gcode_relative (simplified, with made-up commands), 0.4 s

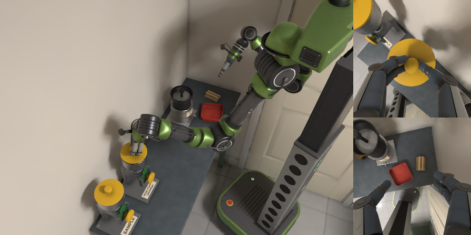R 482 -47 303, 33 9 -94, 27 -96 0, 90, tips 0 -54 146, 12 53 147, -12 53 147. L 399 665 329, 15 27 -95, 86 -50 -1, 20, tips 0 20 145, 12 -17 146, -12 -19 147. Base. Camera -268 1051 1376, 48 -46 -75, -70 -71 -1

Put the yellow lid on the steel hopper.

T1 G91 G1 X0.0 Y-0.3 Z0.0 A0.0 B0.0 C0.0 S89.9
T2 G91 G1 X-0.2 Y0.4 Z-5.7 A0.0 B0.0 C0.0 S5.5
T2 M100 (thumb) 0.0 7.5 2.6
T2 M100 (index) 0.0 -5.2 2.2
T2 M100 (middle) 0.0 -5.9 2.4
